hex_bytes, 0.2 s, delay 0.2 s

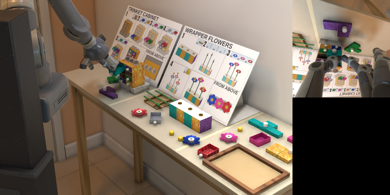R -166 763 1819, 40 79 46, -74 -1 67, 0, tips 0 -10 175, 30 102 174, 0 9 177, -30 94 177. Base. Camera 1680, -1 45 89, 100 2 0

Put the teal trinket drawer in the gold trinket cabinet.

78A81A80B85C8CF8A2FFF8008177FB8007ED8058007D37EF800800800800800800
